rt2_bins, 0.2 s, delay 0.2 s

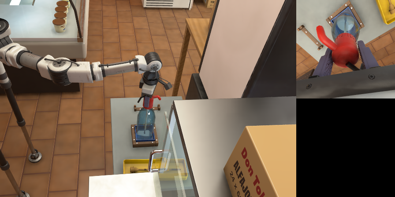R 909 -141 279, 0 0 -100, -29 -96 0, 48. Camera 810 -1041 1196, 8 70 -71, 100 -2 8

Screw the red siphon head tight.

0 128 128 129 128 128 123 173
